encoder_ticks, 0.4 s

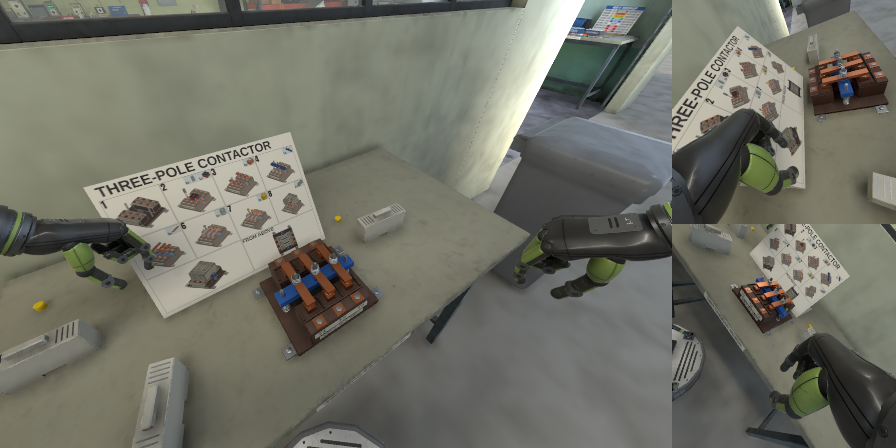R joints 129 88 -111 125 118 -71 -27, 334 -275 213, 0 0 -100, 43 90 0, 18, tips 15 24 124, 15 70 125, 6 44 74, -10 40 66, -21 39 60. L joints 68 109 -66 120 122 -56 -18, 322 381 172, -9 -21 -97, -89 46 -1, 17, tips 15 -25 124, 15 -70 125, 6 -43 74, -10 -41 66, -21 -39 60. Torso joints 412. Base. Camera 101 8 535, 72 7 -69, 9 -100 0
3513,3050,788,3468,3392,1245,1739,18,15,24,124,15,70,125,6,44,74,-10,40,66,-21,39,60,2826,3287,1292,3408,3432,1406,1839,17,15,-25,124,15,-70,125,6,-43,74,-10,-41,66,-21,-39,60,412,0,0,2048

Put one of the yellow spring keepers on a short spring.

3513,3050,788,3468,3391,1245,1739,18,15,24,124,15,70,125,6,44,74,-10,40,66,-21,39,60,2819,3360,1210,3279,3465,1452,1780,17,15,-25,124,15,-69,125,6,-43,73,-10,-41,66,-21,-39,60,412,0,0,2048
